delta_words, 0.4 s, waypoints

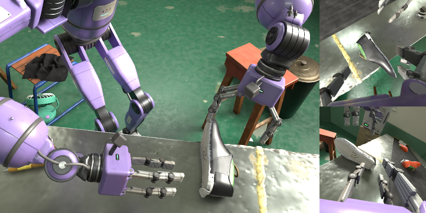R 23 616 320, 94 34 8, 16 -21 -96, 48. L 200 579 430, -30 91 -27, -86 -14 49, 128. Camera 730, 0 75 66, 100 0 0

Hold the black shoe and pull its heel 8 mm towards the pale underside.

R right 22 down 32 near 7 tipaway 10 cw 14 tipright 6 close 12 L left 4 down 30 near 20 tipaway 1 ccw 16 tipleft 4
